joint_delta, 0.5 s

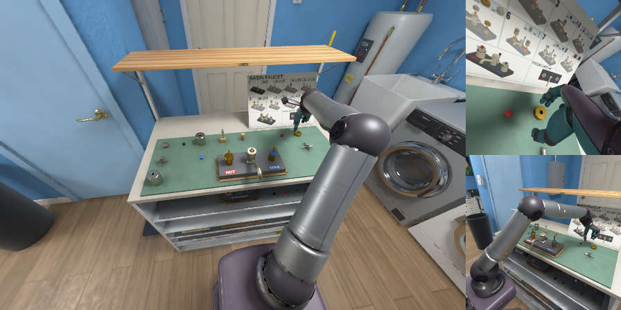R joints 40 41 26 66 -29 42 20, 669 -286 86, -1 0 -100, 87 -50 -1, 54, tips 14 12 124, 24 81 125, 7 81 125, -10 40 66, -22 39 60. Torso joints 553. Base. Head -7 46. Camera 22 142 580, 69 -9 -72, -13 -99 0

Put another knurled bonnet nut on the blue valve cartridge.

R541586549423500494397501t499500500i500500500r500500500l500500500 B500500500
